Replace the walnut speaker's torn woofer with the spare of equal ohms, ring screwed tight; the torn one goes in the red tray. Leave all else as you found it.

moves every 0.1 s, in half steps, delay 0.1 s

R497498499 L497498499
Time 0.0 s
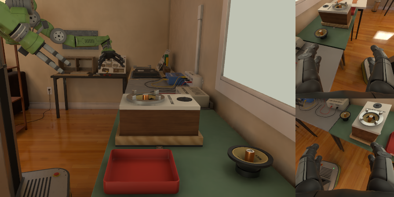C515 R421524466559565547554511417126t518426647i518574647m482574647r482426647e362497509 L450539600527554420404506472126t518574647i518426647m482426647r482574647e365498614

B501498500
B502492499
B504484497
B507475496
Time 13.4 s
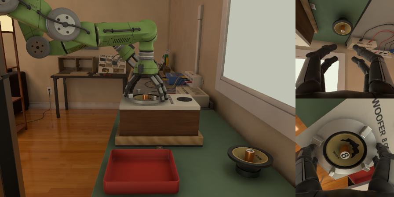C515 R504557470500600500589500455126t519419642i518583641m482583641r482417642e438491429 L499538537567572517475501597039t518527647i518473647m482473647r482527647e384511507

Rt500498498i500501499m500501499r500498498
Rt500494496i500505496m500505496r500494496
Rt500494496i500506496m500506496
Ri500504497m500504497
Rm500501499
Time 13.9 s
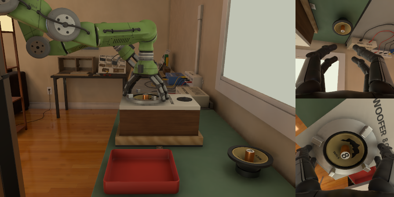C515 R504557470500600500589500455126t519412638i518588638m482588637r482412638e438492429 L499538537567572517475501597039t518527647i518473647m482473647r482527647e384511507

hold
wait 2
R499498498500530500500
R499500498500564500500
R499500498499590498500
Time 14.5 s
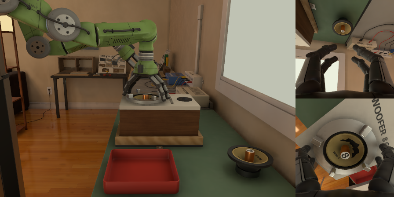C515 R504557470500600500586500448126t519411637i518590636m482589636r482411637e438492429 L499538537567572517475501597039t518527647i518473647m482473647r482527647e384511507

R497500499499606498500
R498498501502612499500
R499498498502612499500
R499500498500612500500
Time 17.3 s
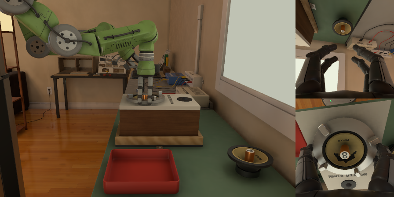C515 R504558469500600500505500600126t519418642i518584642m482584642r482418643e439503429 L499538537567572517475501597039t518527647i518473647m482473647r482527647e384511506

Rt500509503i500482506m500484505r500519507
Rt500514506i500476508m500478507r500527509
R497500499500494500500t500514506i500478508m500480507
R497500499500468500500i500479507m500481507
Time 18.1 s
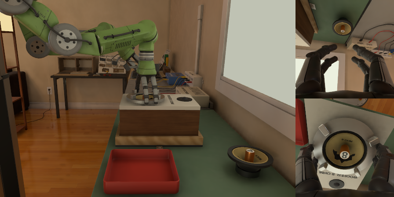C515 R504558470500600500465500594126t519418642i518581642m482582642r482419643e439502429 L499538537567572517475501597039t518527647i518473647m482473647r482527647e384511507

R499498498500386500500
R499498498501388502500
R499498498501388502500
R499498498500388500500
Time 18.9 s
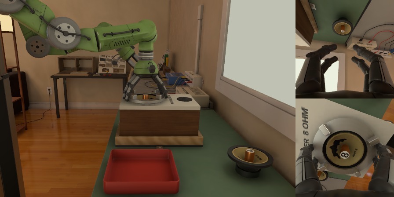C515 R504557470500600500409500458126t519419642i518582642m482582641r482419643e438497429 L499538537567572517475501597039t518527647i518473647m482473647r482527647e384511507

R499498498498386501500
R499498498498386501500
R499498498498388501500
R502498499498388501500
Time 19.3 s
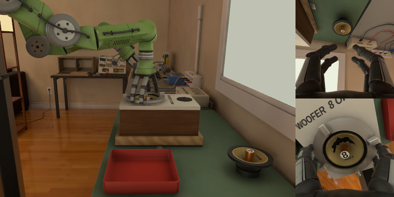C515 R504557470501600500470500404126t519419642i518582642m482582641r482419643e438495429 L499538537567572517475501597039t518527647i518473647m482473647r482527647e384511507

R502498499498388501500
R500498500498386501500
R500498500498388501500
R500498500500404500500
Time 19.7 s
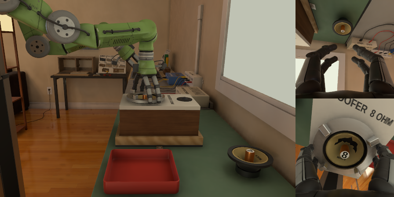C515 R504557470500600500551500414126t519419642i518582642m482582641r482419643e438493429 L499538537567572517475501597039t518527647i518473647m482473647r482527647e384511506

R500498500500422500500
R500492500499454498500
R500488500
R500488500500498500500
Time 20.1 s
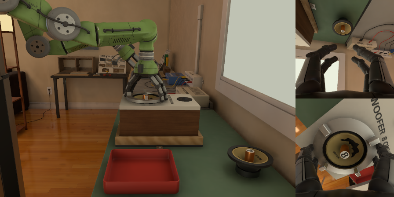C515 R504557469500600500589500455126t519419642i518582642m482582641r482419643e438491429 L499538537567572517475501597039t518527647i518473647m482473647r482527647e384511506

hold
hold
hold
R496480498500508500500
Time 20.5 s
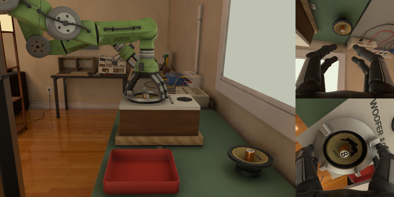C515 R505556470500600500590500456126t519419642i518582642m482582641r482419643e439490429 L499538537567572517475501597039t518527647i518473647m482473647r482527647e384511506

R497460495499516498500
R503450477497522495500
R507448456498524492500
R511452428496528489500
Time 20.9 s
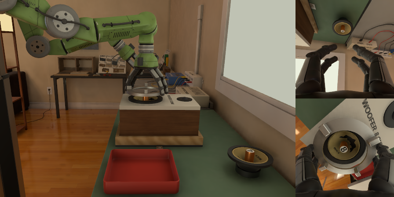C515 R505549468501600499585498447126t519419642i518582642m482582641r482419643e437489428 L499538537567572517475501597039t518527647i518473647m482473647r482527647e384511506

R514458407492530484500 L499498494
R515466397491530482500 L497498476502506499500
R516472395493528481500 L496500454502512499500
R515474393493526481500 L493502430502518499500
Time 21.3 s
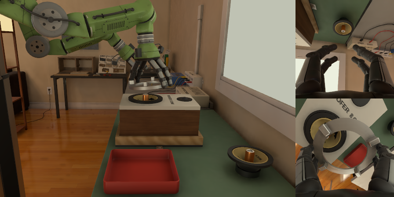C515 R508540450512599495571488431126t519419642i518582642m482582641r482419643e431489421 L499538535568572516476500597039t518527647i518473647m482473647r482527647e383511506

R516476395492526479500 L493502411501524497500
R516476395494526478500 L493502399499528498500
R518476394497526479500 L494504396498528497500
R518476394497526479500 L493504395498528497500
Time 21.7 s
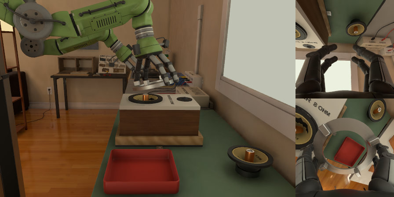C515 R513535425526596487552475418126t519419642i518582642m482582641r482419643e423491414 L498539514571571504494500600039t518527647i518473647m482473647r482527647e378510508

R516476395496524477500 L492504393499530498500
R516476395497524476500 L494502392499530498500
R516476395499524475500e482504490 L495504394498530497500e509510511
R516476395499524475500 L494502401498528497500
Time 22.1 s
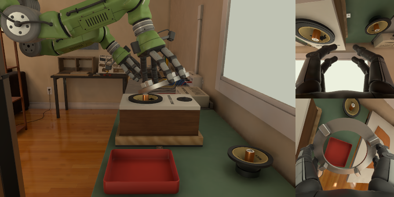C515 R517530405537591482534468411126t519419642i518582642m482582641r482419643e420493412 L497540494571570492512499599039t518527647i518473647m482473647r482527647e378510510

R516476395499524475500 L495500410498526497500
R516474395501524474500 L494500431499520498500
R514474396502522476500 L496502454497514499500
R516474395503522475500 L497500476
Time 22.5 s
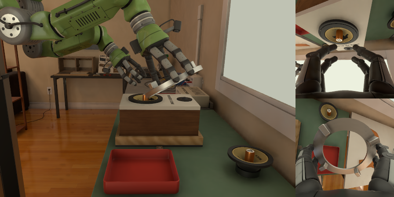C515 R522526383549584475512466407126t519419642i518582642m482582641r482419643e418494410 L497540475570568479529499596039t518527647i518473647m482473647r482527647e381511511

R517476399502520473500
R515476405502518473500 L497498499500502500500
R513478413504516476500
R509484434503514482500
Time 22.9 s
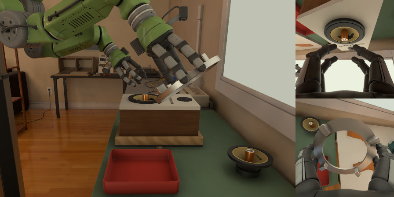C515 R527520359560574470490469405126t519419642i518582642m482582641r482419643e421497406 L497540472569568476533500595039t518527647i518473647m482473647r482527647e381512511

R506488455502510487500
R501492478
R499494494
R498498501499500498500
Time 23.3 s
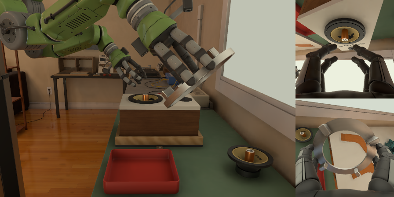C515 R528518350564570467483472406126t519419642i518582642m482582641r482419643e423497404 L497540472569568476533500595039t518527647i518473647m482473647r482527647e381512511

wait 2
R497496502
Rt500514505i500478508m500481507r500524508
L497500502
hold
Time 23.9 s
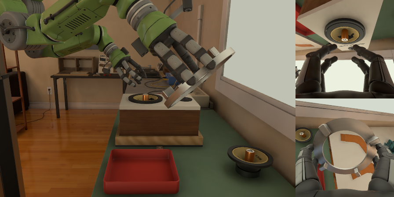C515 R528518350564570467482472406126t519419642i518582642m482582641r482419643e422497405 L497540472569568476533500595039t518527647i518473647m482473647r482527647e381512511

L498498504
hold
hold
hold
L510516494
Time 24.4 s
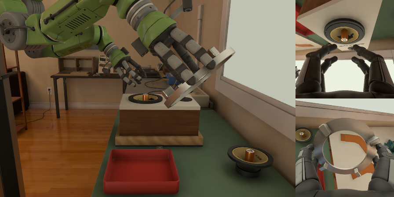C515 R528518350564570467482472406126t519419642i518582642m482582641r482419643e422497405 L497540472569568476533500595039t518527647i518473647m482473647r482527647e381512511

L523532488
L533544485
L534546487
L528542488
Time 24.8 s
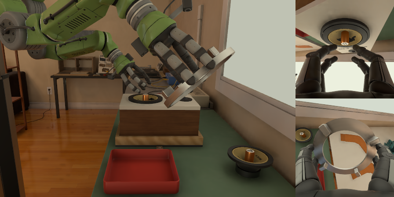C515 R528518350564569467482472406126t519419642i518582642m482582641r482419643e422497405 L502548470569568476533500595039t518527647i518473647m482473647r482527647e385512510

L519530493
L506516499
hold
hold
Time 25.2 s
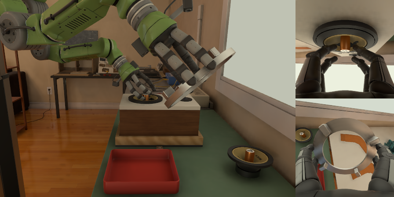C515 R528518350564570467482472406126t519419642i518582642m482582641r482419643e422497405 L506553468569568476533500595039t518527647i518473647m482473647r482527647e390513508

Lt500497500i500503500m500503500r500497500
Lt500491500i500508500m500508500r500492500
Lt500493500i500506500m500506500r500494500
Lt500491497i500514496m500514496r500486496
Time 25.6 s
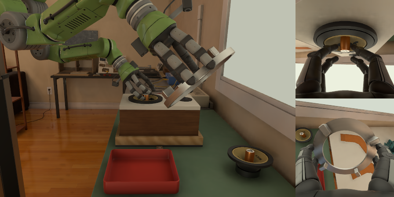C515 R528518350564569467482472406126t519419642i518582642m482582641r482419643e422497405 L506553468569568476533500595028t518521647i518477647m482477647r482523647e390513508

Lt500480491i500529487m500529487r500471487
Lt500470484i500541476m500540476r500460476
L497496499t500468482i500542473m500532478r500468478
L498486501t500467482i500543472m500529481r500471481
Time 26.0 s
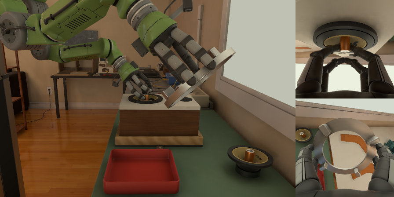C515 R528518350564570467482472406126t519419642i518582642m482582641r482419643e422497405 L506553468569568476533500595019t518518646i518483645m482495640r482505640e390513508

L498472501
L498454501
L497444502i500544472
L497436502
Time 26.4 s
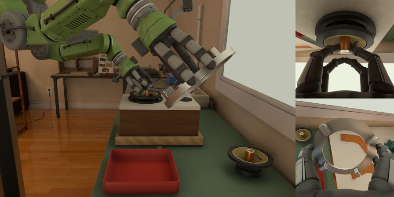C515 R528518350564570467482472406126t519419642i518582642m482582641r482419643e422497405 L506548468569568476533500595019t519517645i518482645m482495641r482505641e390513508

L498434501
L498446501
L498460501
L497478502
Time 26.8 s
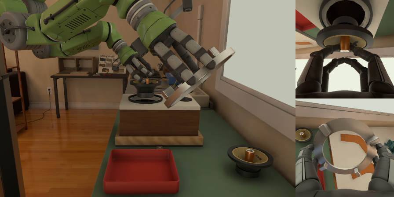C515 R528518350564570467482472406126t519419642i518582642m482582641r482419643e422497405 L506536468569568476533500595019t519517645i518482645m482495641r482505641e391512508

hold
hold
hold
L496496481500504500500
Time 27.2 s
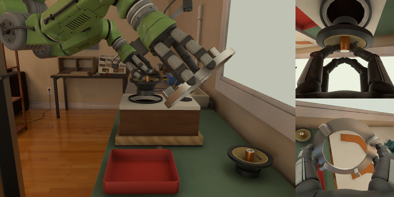C515 R528518350564570467482472406126t519419642i518582642m482582641r482419643e422497405 L506535468569568476533500595019t519517645i518482645m482495641r482505641e392511508

L495494456500508500500
L492492432500512500500
L492492416500516500500
L490492406500518500500
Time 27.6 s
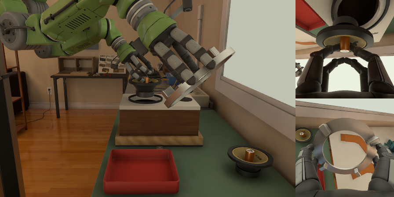C515 R528518350564570467482472406126t519419642i518582642m482582641r482419643e422497405 L506534458568568472539500592019t519517645i518482645m482495641r482505641e394511506

L490492401500518500500
L490492401498520501500
L489492399498520501500
L490494401500520500500
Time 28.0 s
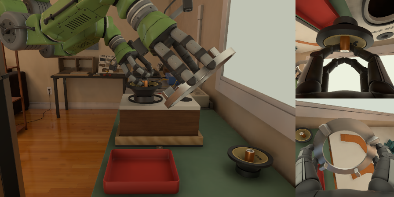C515 R528518350564570467482472406126t519419642i518582642m482582641r482419643e422497405 L505533436563568463551500586019t519517645i518482645m482495641r482505641e402510501

L490498401500520500500
L490508401498520501500
L490520406498518501500
L491538415497518499500
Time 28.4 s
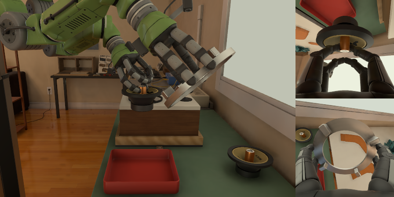C515 R528518350564570467482472406126t519419642i518582642m482582641r482419643e422497405 L503535414557568455562500578019t519517645i518482646m482495641r482505641e409508493

L491556426499516498500
L491576442500512500500
L494586459500508500500
L494594478500506500500
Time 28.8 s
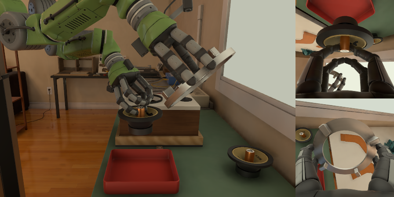C515 R528518350564570467482472406126t519419642i518582642m482582641r482419643e422497405 L502549398553568449569500572019t519517645i518482646m482495641r482505641e414507485

L495594491
L497586499
L498574504
L497558507
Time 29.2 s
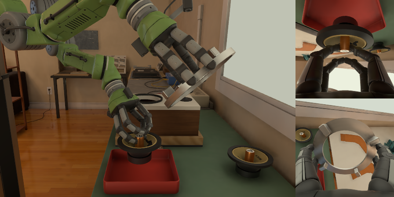C515 R528518350564570467482472406126t519419642i518582642m482582641r482419643e422497405 L502568395552568448571500571019t519517645i518482646m482495641r482505641e416506482

L497546507
L499532505
L498522504
L498510504t500469483i500545470m500529480r500471480
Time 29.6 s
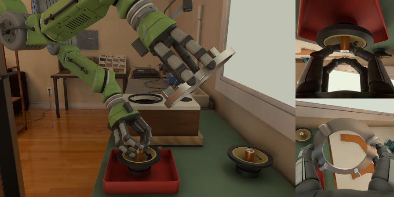C515 R528518350564570467482472406126t519419642i518582642m482582641r482419643e422497405 L502578396552568448571500571019t519517645i518482646m482495641r482505641e419506479

hold
Rt499515506i500477508r500523508
hold
L497502502500500500500t500476488i500536480m500523486r500477486
Lt500491497i500514495m500508496r500492496
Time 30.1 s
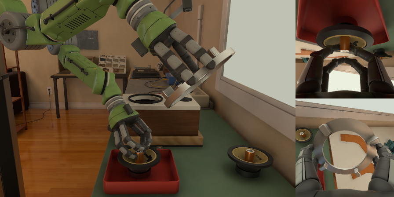C515 R528518350564570467482472406126t519419643i518582642m482582641r482419643e422497405 L502579396552568448571500571019t519517645i518482646m482495641r482505641e420505479

Lt500501500i500500501m500500501r500500501
Lt500501500i500499500m500499500r500501500
Lt500501500i500499500m500499500r500501500
L499500503t500501499i500498499m500499499r500501499
Lt500505500i500495500m500492501r500508501
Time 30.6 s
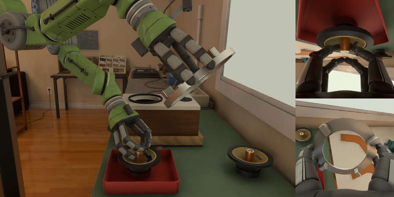C515 R528518350564570467482472406126t519419643i518582642m482582641r482419643e422497405 L502579396552568448571500571024t519520646i518479646m482493642r482507642e420505479

Lt500509500i500492500m500485503r500515503
Lt500506501m500485504r500515504
Li500497500m500488503r500512503
L497494502
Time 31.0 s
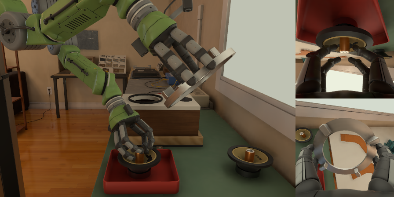C515 R528518350564570467482472406126t519419643i518582642m482582641r482419643e422497405 L502579396552568448571500571038t519527646i518473646m482480645r482520645e420505479

L495476503m500496501r500504501
L492454507
L489430513500496500500
L489412521500494500500
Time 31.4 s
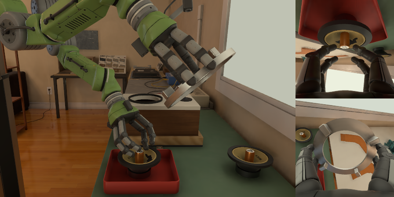C515 R528518350564570467482472406126t519419643i518582642m482582641r482419643e422497405 L501575396552568448571500571039t519527646i518472646m482474646r482526646e417506481

L490404534499492498500m500499500r500501500
L493406551500488500500
L497418569500484500500
L503432582500482500500
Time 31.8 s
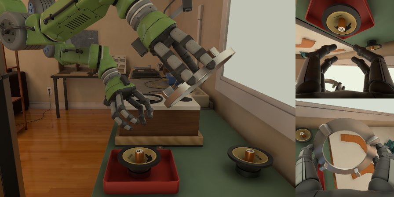C515 R528518350564570467482472406126t519419643i518582642m482582641r482419643e422497405 L500556404555568451566500575039t519527646i518472646m482473646r482527646e410509488

L507452594500480500500e471514541
Re502500499 L511464601500478500500
L512476605500478500500e469508537
L513482607499476498500e469506535
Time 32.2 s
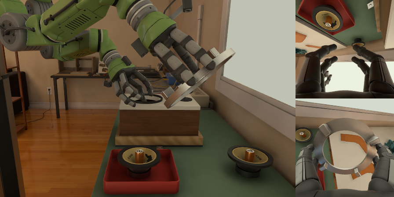C515 R528518350564570467483472406126t519419643i518582642m482582641r482419643e422498405 L501545423561568459556500583039t519527646i518472646m482473646r482527646e404511497

L514496608502476499500e470510532
L515496607502476499500
L515500607500478500500
L515500610500478500500
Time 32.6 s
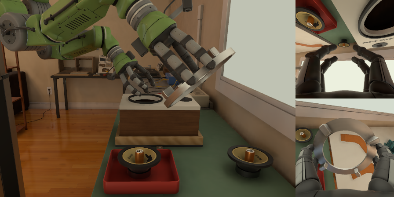C515 R528518350564570467482472406126t519419643i518582642m482582641r482419643e423498405 L504542445567568470541500591039t519527646i518472646m482473646r482527646e397512504

L515502610502476499500
L515500607502476499500
L515500607502476499500
L514500608502476499500
